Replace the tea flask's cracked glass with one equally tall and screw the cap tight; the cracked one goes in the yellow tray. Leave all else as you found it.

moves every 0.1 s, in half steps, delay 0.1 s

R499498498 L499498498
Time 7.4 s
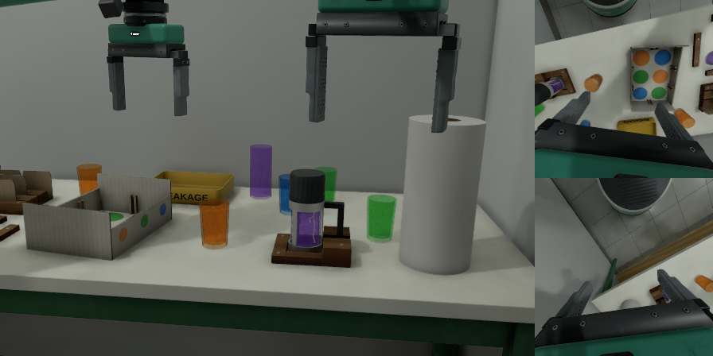C514 R526519382500600500411500546110e569483301 L454528461500600500411500546110e377484410

B502503497
B506511490
B513522480
B520532470
B525540462
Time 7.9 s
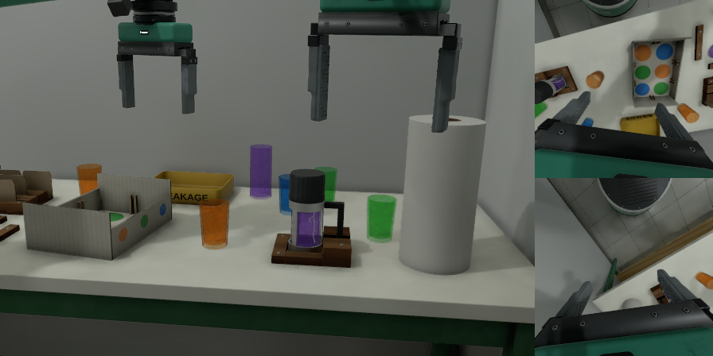C514 R526519383500600501413499550110e566483301 L458527465499600500413500550110e378484417

B530547455
B533551451
B535553448
B534553448
B533551450
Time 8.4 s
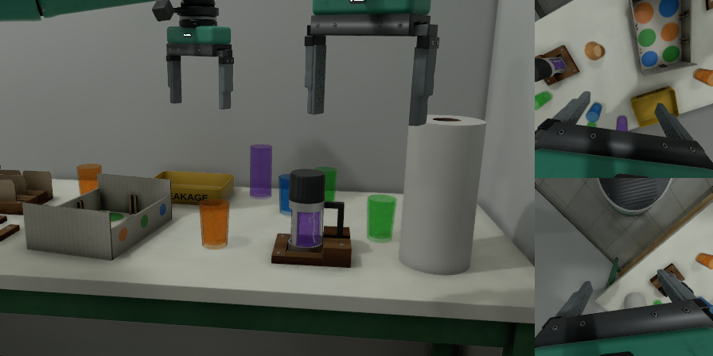C514 R526519396500600500424500566110e548483307 L475528490500600499425500566110e388484459

B531548454
B526542461
B521534468
B515524477
B509514486
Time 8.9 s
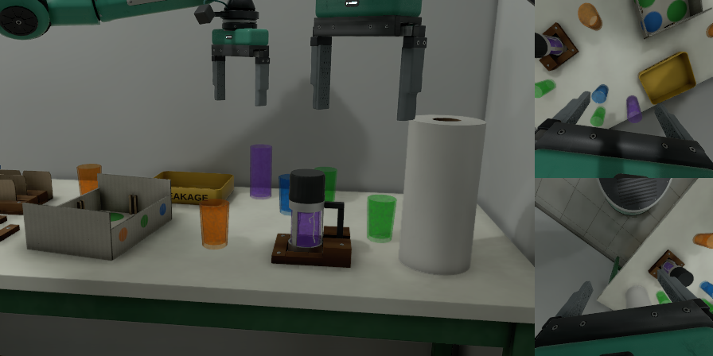C514 R527519405500600500434500575110e537483313 L489528504500600499435500576110e399484485

hold
hold
hold
hold
hold
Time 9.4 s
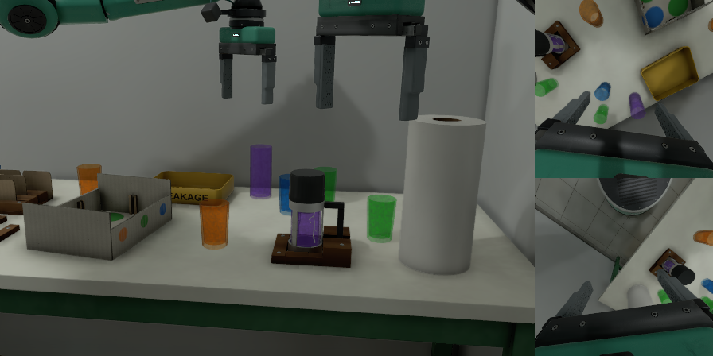C514 R527519404500600501435500576110e537483313 L490528504499600500435500576110e399484487

hold
hold
hold
hold
hold
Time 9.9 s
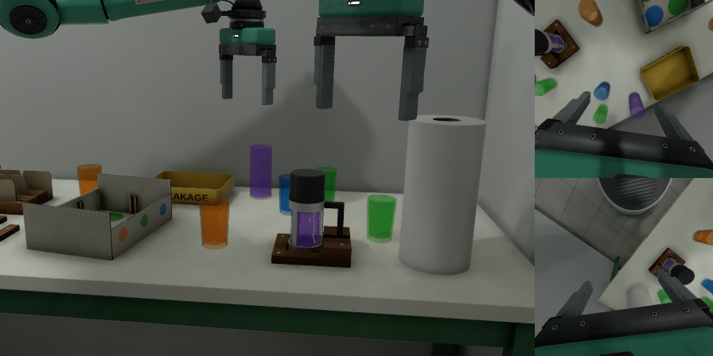C514 R527519404500600500435500576110e537483313 L490528504499600500435500576110e399484487

R496502507500510500469
R492508521500522500500
R485518537500542500500e488516542
R481526555500562500500e486516556
R474532570501580498500e467530574
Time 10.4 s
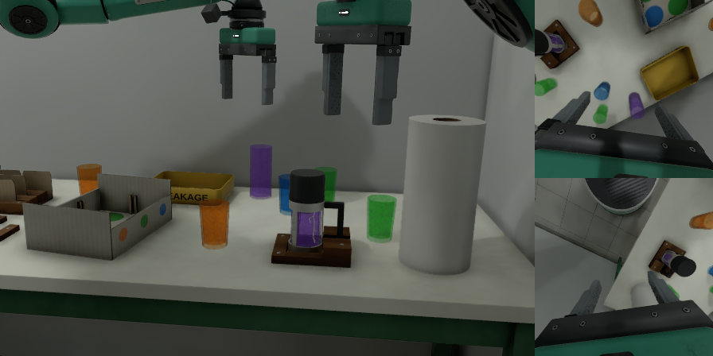C514 R525523412500600500460500592079e534486321 L490528504499600500435500576110e400484487

R472536579501588498500e446544583
R469538583500594500500e433546585
R471538583500596500500e429540584
R471538581501596498500
R472538579501592498500
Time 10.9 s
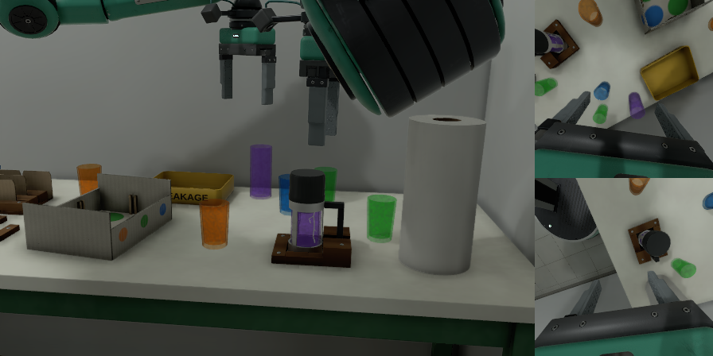C514 R517533434500600499544501590079e516497343 L490528504499600500435500576110e399484487

R474534572502584499500
R479528563502572499500
R484520543501552498500
R491512525501530498500
R497504510502514499500
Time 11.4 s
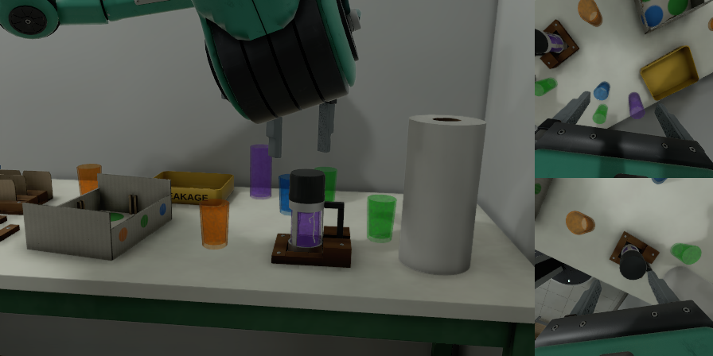C514 R512540449500600499586500552079e502500357 L490528505500600499435500576110e399484487

hold
hold
hold
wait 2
R499498496
hold
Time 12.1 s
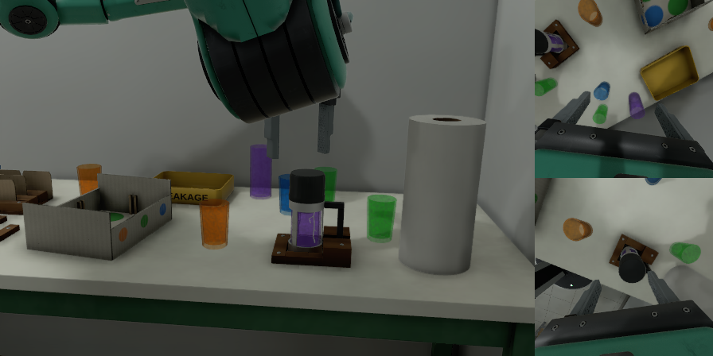C514 R512540450500600500587500550079e501500357 L490528504500600499435500576110e399484487

hold
R501498496
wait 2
R502504499500510500500
R508512502500520500500
R514526508500534500500
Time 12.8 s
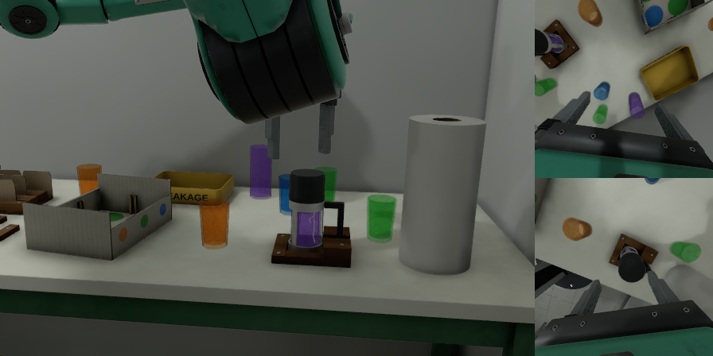C514 R513541450500600500589500546079e500500358 L490528504500600500435500576110e399484487

R518536511500540500500
R513544506500530500500
R504542501
R501534496
R501522496501500498492
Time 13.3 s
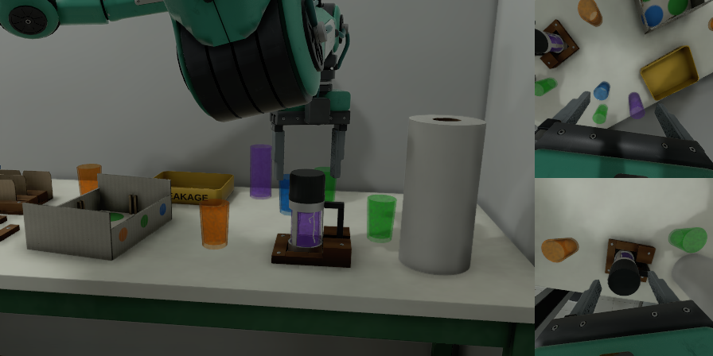C514 R516551452500600500597500524079e496501360 L490528505500600499435500576110e399484487

R501512498
R499502498500500500492
R499498498502500501492
R501498498502500501492
R501498496500500500492
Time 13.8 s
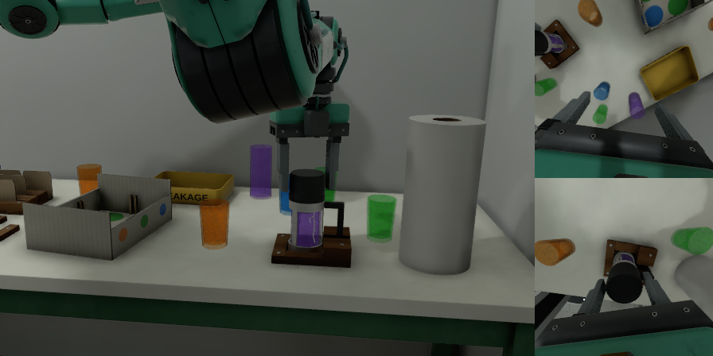C514 R516554452500600500597500524059e496501360 L490528505500600499435500576110e399484487

R501496498500500500492
R499498498500500500492
hold
hold
R499498498500500500492
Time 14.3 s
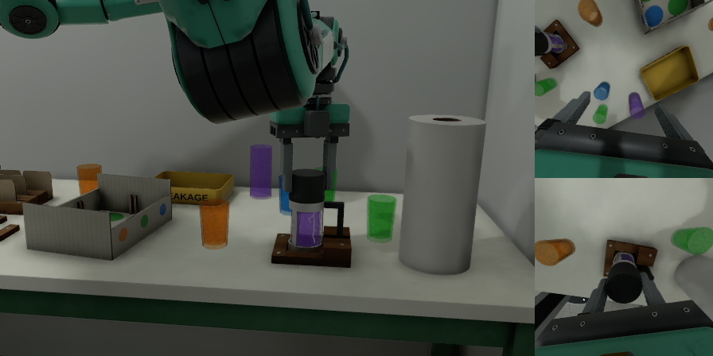C514 R516554452500600500597500524053e496501360 L490528504500600499435500576110e399484487

hold
hold
R501498498500474500500
R501498498500446500500
R501498498502416501500
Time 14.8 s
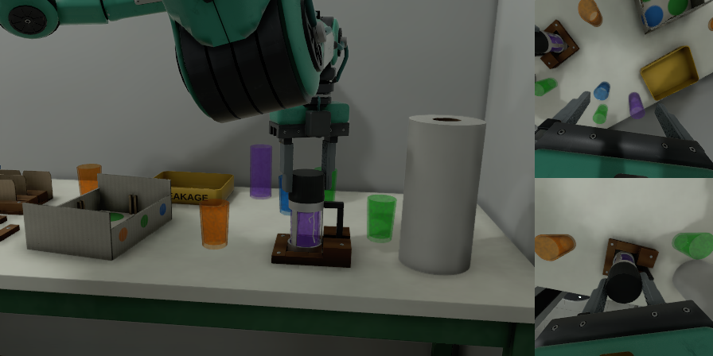C514 R516554452500600499591500541053e498500360 L490528504500600500435500576110e399484487

R501500498502392501500e554480492
R501500498502382501500
R501500498500382500500
R501500498500382500500e551472502
R501500498499382502500
